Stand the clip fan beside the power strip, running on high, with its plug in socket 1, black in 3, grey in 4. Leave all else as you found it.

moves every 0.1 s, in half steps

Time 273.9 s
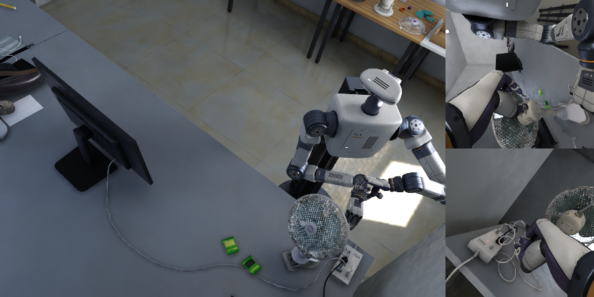C554 R690893432481581445473442423000t521544580i518548625m506543574r490540567l478539560e634895514 L677838443442570458566509425015t515474625i515432625m506457574r490460566l478461559e790841456

done
